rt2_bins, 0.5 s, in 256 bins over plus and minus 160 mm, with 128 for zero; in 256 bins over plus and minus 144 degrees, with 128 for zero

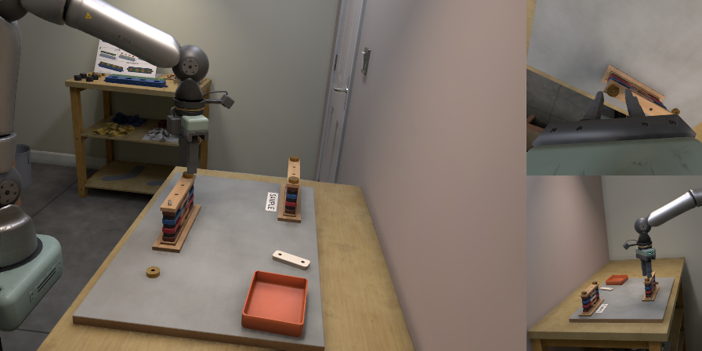R 154 -389 140, 0 0 -100, -84 -55 0, 39. Base. Camera -752 -579 501, 93 2 -38, 5 -99 8

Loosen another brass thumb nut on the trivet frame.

0 130 128 126 128 128 126 165 128 128 128
